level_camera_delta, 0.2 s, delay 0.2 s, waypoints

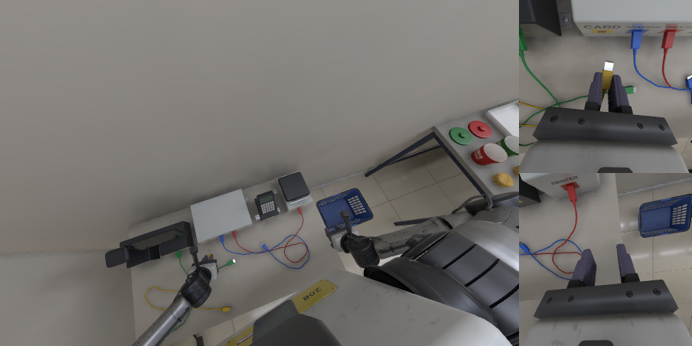R 308 764 35, -14 91 40, 95 0 33, 36. L -216 822 -80, -6 91 42, 99 -1 15, 14. Camera 925, 0 93 36, 100 0 0

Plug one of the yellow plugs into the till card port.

R501500501 L490540525500482501486
